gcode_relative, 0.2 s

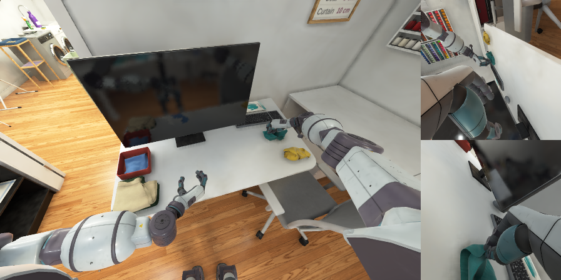R 816 -519 334, 36 7 -93, 38 90 21, 0, tips 20 52 153, 30 63 155, 9 59 154. L 430 61 445, 93 18 -33, -19 98 1, 55, tips 21 -20 153, 30 -96 155, 6 -96 154. Base. Head -5 48. Camera 103 -7 1073, 67 -6 -74, -9 -100 0

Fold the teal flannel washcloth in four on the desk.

T1 G91 G1 X-0.4 Y0.6 Z2.5
T2 G91 G1 X0.0 Y0.0 Z0.0 A0.0 B0.0 C0.0 S55.4
